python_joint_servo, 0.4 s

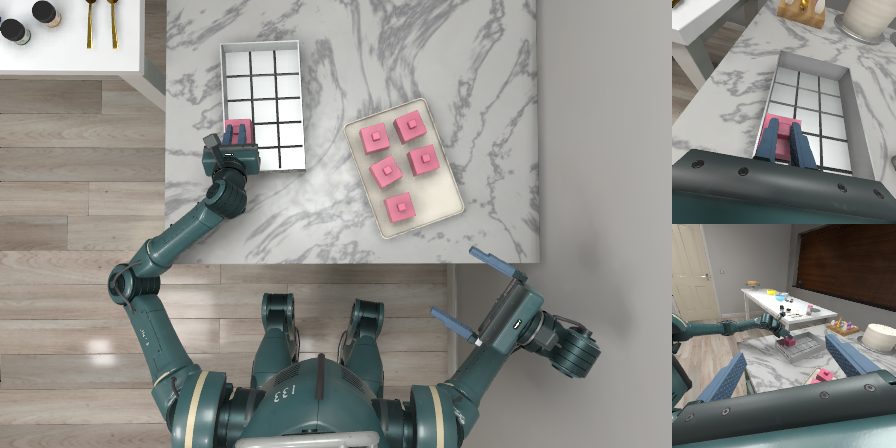R joints 53 37 20 126 105 -92 168, 351 -208 341, 44 89 -14, 87 -39 30, 110. L joints 61 39 -50 102 -151 83 52, 627 229 78, 78 10 -62, 13 -99 0, 17. Torso joints 248. Base. Camera 407 13 1095, 3 -2 -100, 8 -100 2
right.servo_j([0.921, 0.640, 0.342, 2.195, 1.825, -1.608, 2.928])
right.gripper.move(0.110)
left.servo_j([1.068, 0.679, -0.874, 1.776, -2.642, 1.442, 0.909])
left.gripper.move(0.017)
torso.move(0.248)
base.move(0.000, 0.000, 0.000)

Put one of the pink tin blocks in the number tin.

right.servo_j([0.921, 0.640, 0.341, 2.195, 1.824, -1.607, 2.928])
left.servo_j([1.049, 0.683, -0.879, 1.773, -2.651, 1.424, 0.915])
left.gripper.move(0.012)
